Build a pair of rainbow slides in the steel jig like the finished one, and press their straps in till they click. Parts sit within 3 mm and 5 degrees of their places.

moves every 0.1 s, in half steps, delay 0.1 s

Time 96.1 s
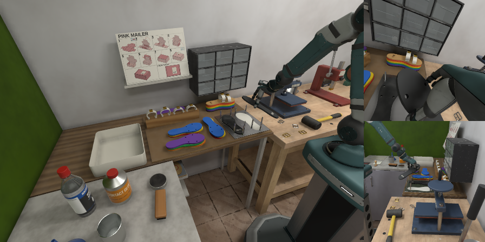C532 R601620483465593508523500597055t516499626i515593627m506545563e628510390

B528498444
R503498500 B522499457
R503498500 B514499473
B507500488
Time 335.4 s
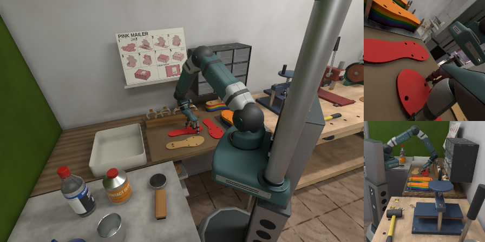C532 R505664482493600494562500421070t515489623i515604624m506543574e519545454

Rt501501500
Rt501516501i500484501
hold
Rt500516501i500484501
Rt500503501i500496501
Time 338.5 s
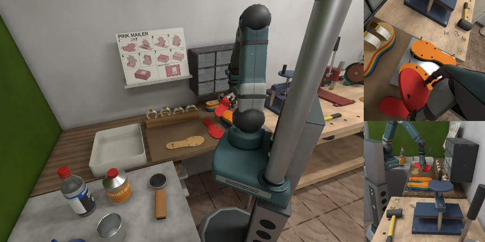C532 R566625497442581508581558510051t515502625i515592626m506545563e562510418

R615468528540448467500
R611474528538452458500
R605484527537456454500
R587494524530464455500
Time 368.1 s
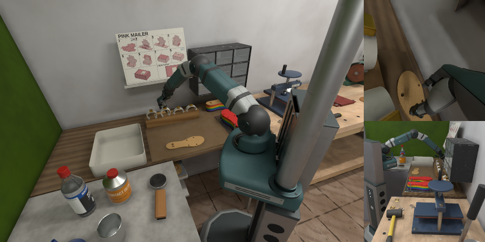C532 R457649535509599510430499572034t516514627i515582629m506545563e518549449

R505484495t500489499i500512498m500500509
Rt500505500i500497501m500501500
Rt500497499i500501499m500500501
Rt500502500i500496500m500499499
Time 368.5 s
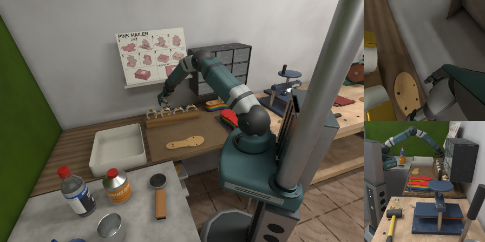C532 R458645534509599511430498572051t515503626i515594627m506544573e519547448

Rt500507501i500491501m500500497
Rt500514501i500488501m500500497
Ri500492500m500500497
Rt500507500i500498499m500500497
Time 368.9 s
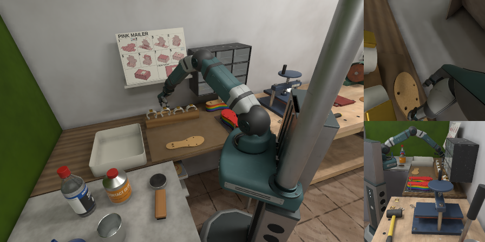C532 R458645534509599511430498572035t515511626i515578629m506544571e519547448

Rt500499498i500505497m500500502
Rt500486498i500518496m500500502
Rt500483499i500518497m500501503
Ri500514498m500500503
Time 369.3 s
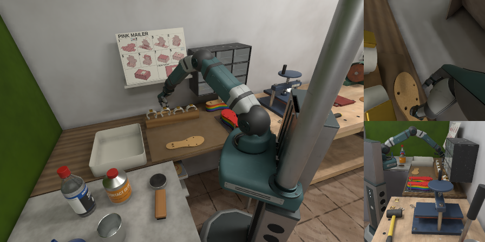C532 R458645534509599511430498572043t515507625i515586626m506544571e519547448

hold
R500498500499504504500t500492499i500509499
R500490502497516512500t500492499i500509499
R501482506494530523500
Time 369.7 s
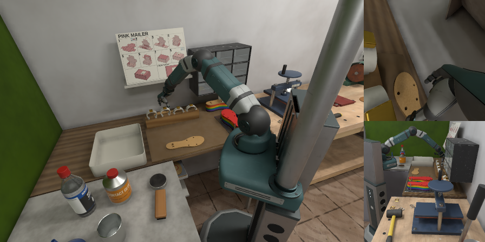C532 R458645534507599510432497573063t515494624i515601625m506544574e519547448

R500482508491542535500
R500486510488546540500t500499500
R498492510489540534500
R498496508494528525500
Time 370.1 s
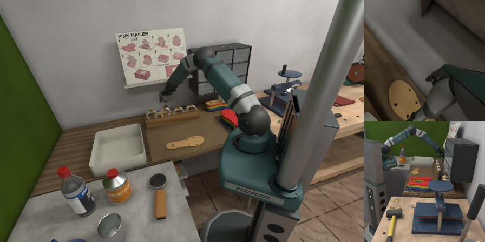C532 R457642535484599504459490590069t515489624i515604624m506544574e521545447

R499500504497514514500
hold
hold
R497524505497500497500
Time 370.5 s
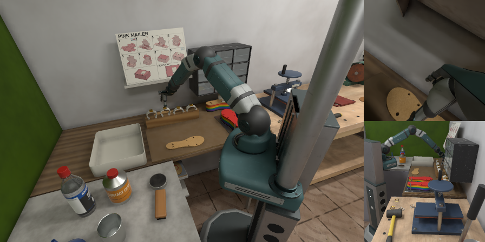C532 R456641536476597504468489594069t515489624i515604624m506544574e521545447

R491550510491500494500
R487572518487500493500
R485578519485500492500
R491572512491500494500
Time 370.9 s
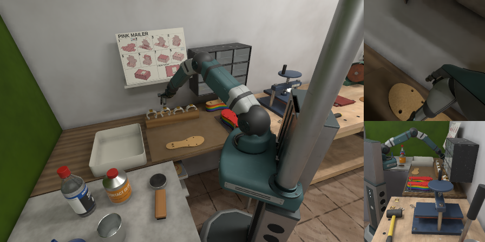C532 R454653539480598497468497595069t515489624i515604624m506544574e517557453

R497560503
R502538500500500500500
R502520500
R500508500
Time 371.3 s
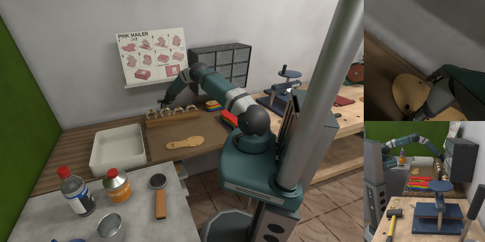C532 R454664539482598494468500595069t515489624i515604624m506544574e516564455

hold
hold
Rt500512501i500488501
hold
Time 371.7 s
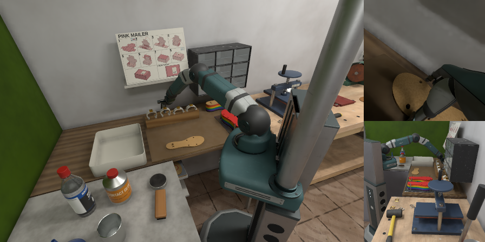C532 R453664539482598494468500595067t515490624i515600625m506544574e516564455

Rt500512501i500495500
Rt500502502i500499500
Rt500506502i500494501m500500498
Rt500508502i500493502m500500497
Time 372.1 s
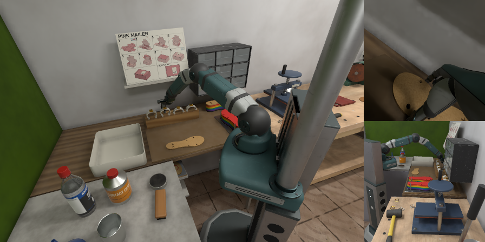C532 R453664539482598493468501595062t515492624i515594625m506544574e516564455

Rt501511502i500492501m500500497
Rt501509502i500495501m500500497
Ri500495500m500500497
hold
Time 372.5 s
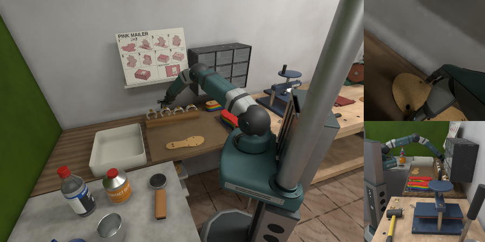C532 R453664539482598493468500595061t515493624i515593626m506544569e516564455

hold
R502496500
R502486500t500510502i500494501
R502474500t500510502i500492501m500500499
R502464500t500510502i501490501
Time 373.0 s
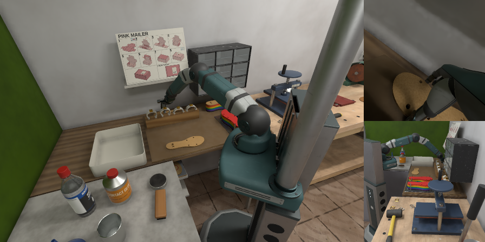C532 R454662539482598494468500595059t515495625i515594626m506544569e516562454

R500458500t500511502i501489501m500500498
R502452499501502502500t500512502i501487501
R515442491503510511500
R529432482505518520500t500514502i500485501m500501498
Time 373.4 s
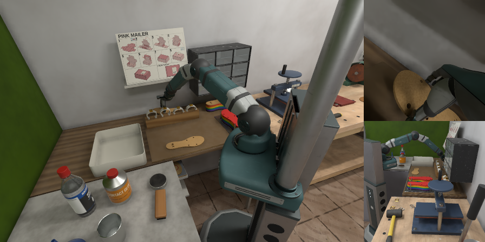C532 R454653539480598495469499595058t515495625i516593626m506544567e518553452

R533428475511516521500t500515502i500484501
R531428473516510518500t500516502i500483501m500501498
R529430472515506514500
R530434470512504509500
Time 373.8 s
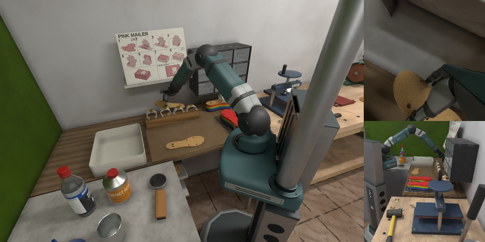C532 R460637534466594506480486597058t514495625i515593626m506545564e525537443

R529444464506498499500
R525458457500492490500
R521474448494484476500t500517502m500500499
R519486441487478468500
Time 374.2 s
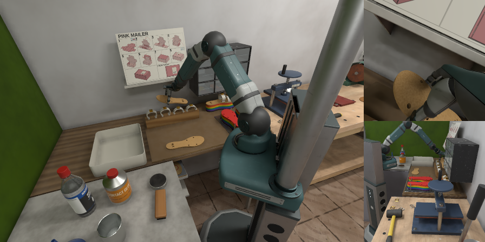C532 R466626526468594509477483596059t514495625i515593626m506545564e530527435

R523486440478488474500
R529484439469502484500
R527480439465516493500
R524478438463528499500
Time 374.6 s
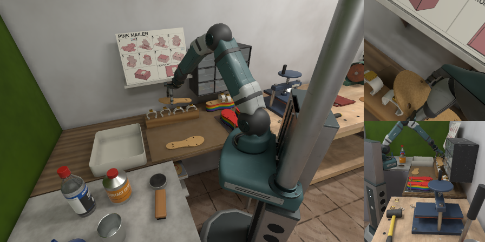C532 R473623513482598491471504595058t514496625i515593626m506545563e533521428

R517476440468534506500
R513472446473538510500
R517466457477540511500
R522464468479542511500
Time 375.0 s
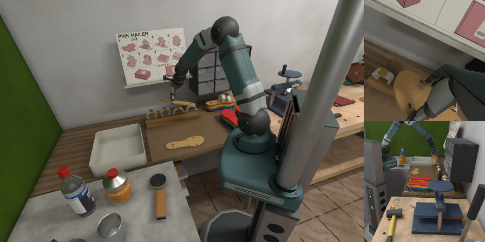C532 R476617500473593475494524597058t514496625i515593626m506545563e538516421

R520482468479542509500
R514498458476542506500
R513492454474540504500
R516476452473540502500
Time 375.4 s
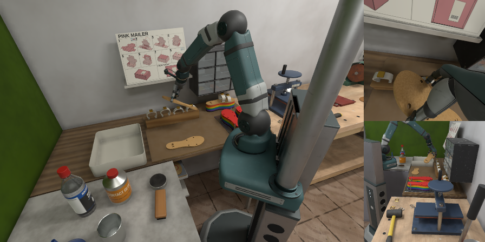C532 R479614492458586471522540589058t514496625i515593626m506545563e541513415

R515468456472540497500
R510472459472538495500
R496494456475530492500
R486514449478522490500
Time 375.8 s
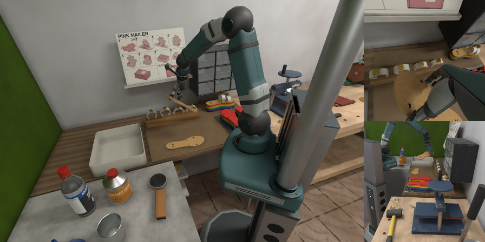C532 R482608482451581469546555570058t514496625i515593626m506545563e542511411

R485522451476520488500
R489522460477522484500
R497518470477528484500
R506516477480536483500
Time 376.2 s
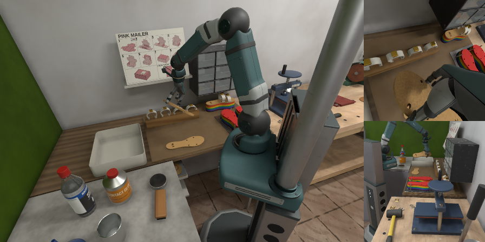C532 R479613472452580463562560551058t514496625i515593626m506545563e538513413

R514524468484540482500
R516532452486540482500
R507536440487534478500
R495534437486528474500
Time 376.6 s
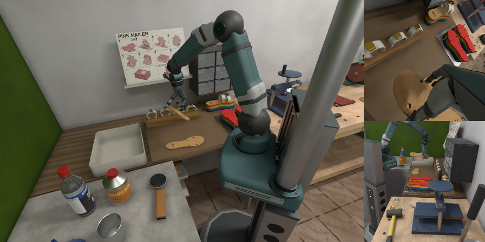C532 R482618464453582468580555523058t514496625i515593626m506545563e535514414

R482532448486526472500
R473528467489526470500
R478520488491530469500
R491514504493534469500
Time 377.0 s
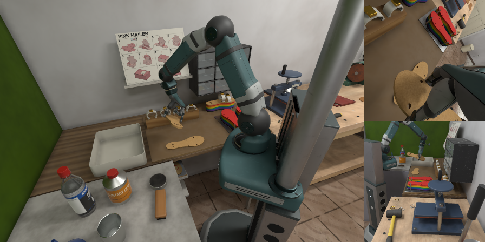C532 R478625454465588469593538501058t514496625i515593626m506545563e525519418

R511520507494534468500
R524532502494532468500
R516548492497530468500
R504556484503526470500
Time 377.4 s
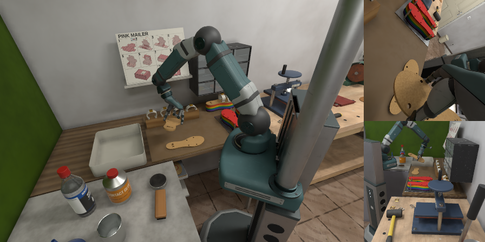C532 R481630455479594472596514476058t514496625i515593626m506545563e517527425

R497552489502518476500
R494542499499510485500
R497524503499504494500
hold
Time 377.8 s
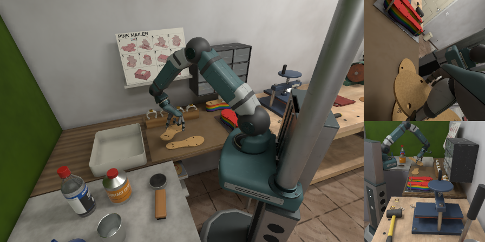C532 R480641453491596475594500465058t514496625i515593626m506545563e511535428

hold
hold
R502510500
R504520501
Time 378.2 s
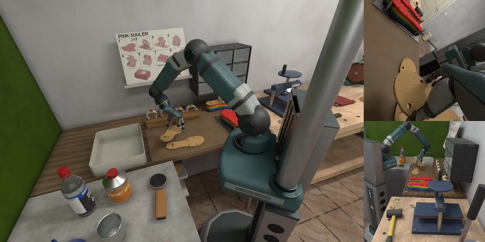C532 R480641453491596475594500465058t514496625i515593626m506545563e510535428

R504530499
R505536497502502500500
R502544499
R502546500500500500500
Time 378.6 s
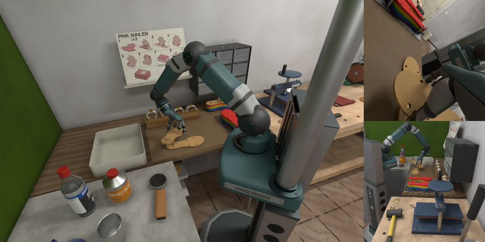C532 R481648453491596475593500464058t514496625i515593626m506545563e508538430

R500542500
R500536500
R499534498
R499532498
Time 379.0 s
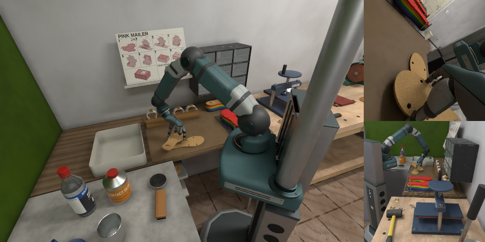C532 R481657453491596475593500464058t514496625i515593626m506545563e506543433

R499522498
R500512498
hold
hold
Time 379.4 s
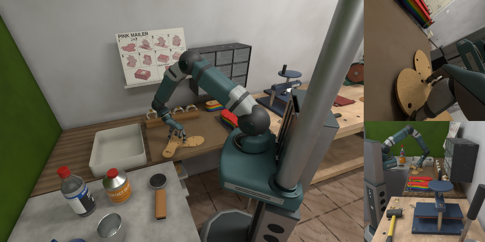C532 R481661453491597475594500465058t514496625i515593626m506545563e504545433

Rt500508502i500491501
Rt500499500i499500500
Rt500498500i500502500
Rt500497499i500504500
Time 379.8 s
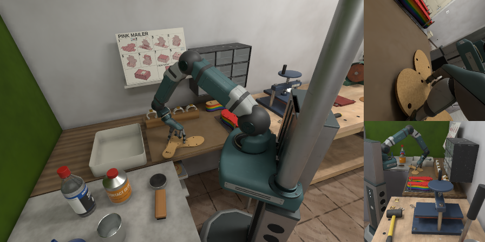C532 R481661452491597475594499465061t514493625i514594626m506545563e504545433

Rt501496499i501510498m500499503
Rt501496499i502511498m500499506
Ri502509497m500500506
Ri500503499m500500506
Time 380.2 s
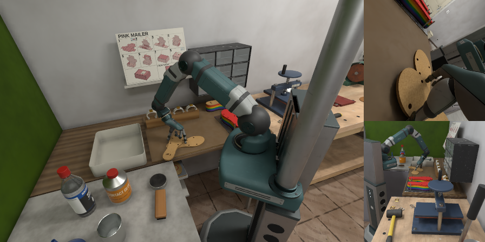C532 R481661453491596475594500465070t515489624i515605624m506544568e504545433

Rt500499500m500500505
hold
Rt500499500m500500502
hold
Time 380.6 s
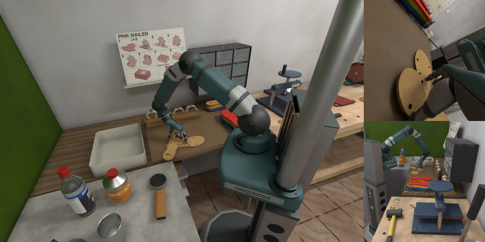C532 R481661453491596475594500465072t515488623i515606623m506544573e504545433

hold
hold
R500482500
R500462500499498504500t500502501i500498501
R502454500497482522500
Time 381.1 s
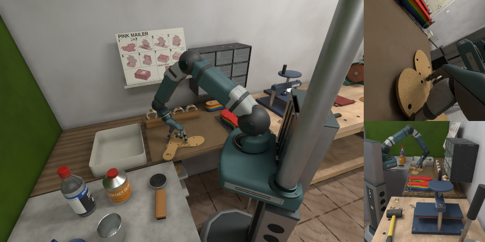C532 R481659453491596475594500465072t515488623i515606623m506544574e506542432

R506456501492462539500
R507466504494450548500
R505476505496444550500
R503480505501440548500
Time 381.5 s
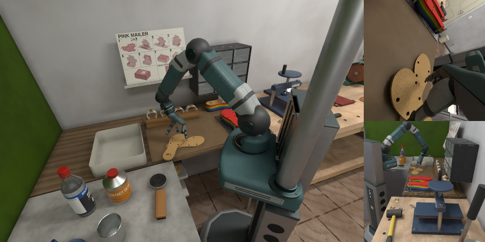C532 R481651453472590466596527492069t515490624i515604624m506544574e516530427

R501482502504438544500
R500486502508434541500
R500488502511434538500
R500488502516432535500
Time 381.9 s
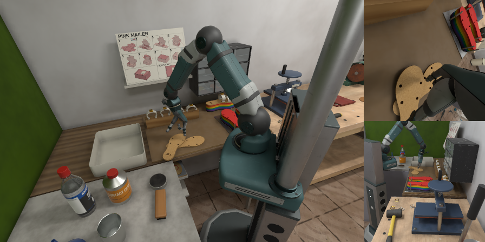C532 R481647453463581453576555535069t515490624i515604624m506544574e524522422

R500488502519430531500
R498488501522430528500
R498490501525432523500
R498490501528432519500
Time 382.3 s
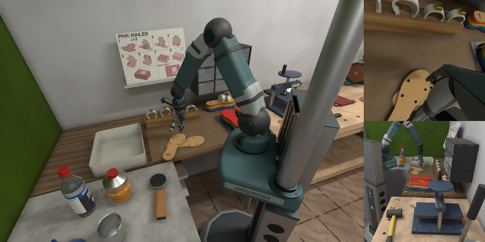C532 R481644454471580448534559573069t515490624i515604624m506544574e530517417

R498490500531430516500
R498492500534430514500
R497492497536432511500
R497492497537434507500
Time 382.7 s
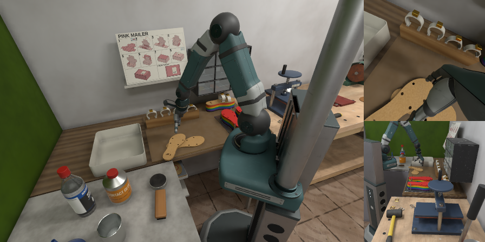C532 R482643454486589457485541590069t515490624i515604624m506544574e534514413

R497492495540436506500
R498494493542436504500
R499496494545440501500
R499498496537452499500
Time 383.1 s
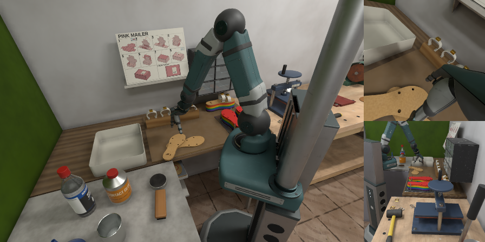C532 R482642454498598483442513581069t515490624i515604624m506544574e537512409

R499498496527466498500
R499500498515482499500
R499500498506494499500
hold
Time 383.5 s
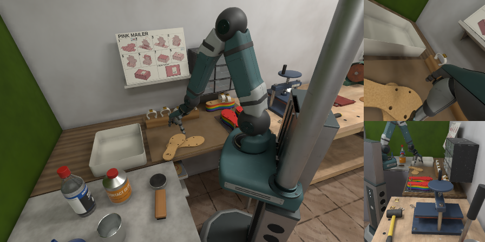C532 R482641454501600500426500567069t515490624i515604624m506544574e537512408

R500500500500500500500
R500504500
R498524501
R497548503
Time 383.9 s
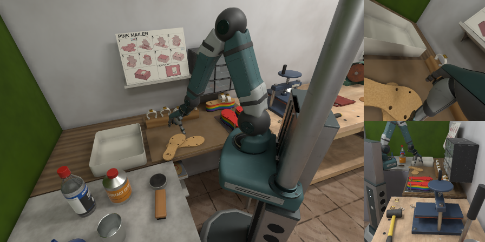C532 R482643454501600500426500567069t515490624i515604624m506544574e535513410

R495570505500498500500
R495578505
R498566501
R500546500500500500500
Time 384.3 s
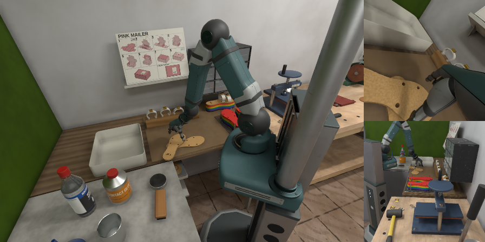C532 R481658455501600500426501567069t515490624i515604624m506544574e524521420

R502526500
R502514500
R500506500
hold
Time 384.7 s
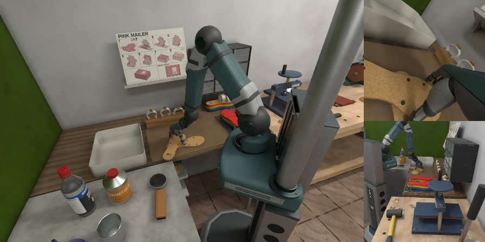C532 R481662455501600500426501567070t515489623i515604624m506544574e521524423

hold
Rt500506501i500495501
hold
Rt500506501i500494501
Rt500506501i500496500
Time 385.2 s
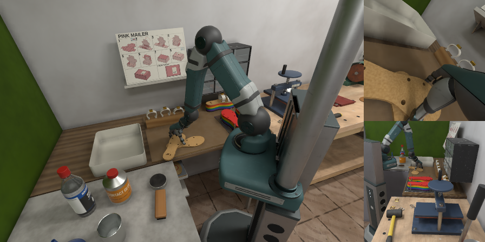C532 R481662455501600500426501567064t515491623i515598626m506544574e521524423

R500502500t500503502i500498501
Rt500509503i500492501m500500498
Rt500516504i500485502m500500497
Rt500519504i500484502m500500497
Rt501520504i501486501m500500497
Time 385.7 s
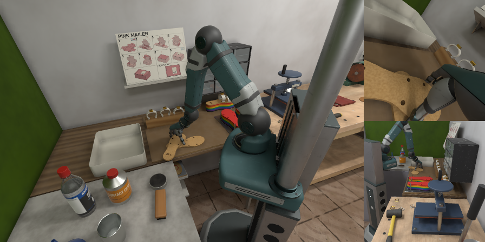C532 R481662455502600500426501567062t515492624i515593626m506544571e521524423

R500500500m500500497
R500498502m500500497
Ri500487501m500500497
hold
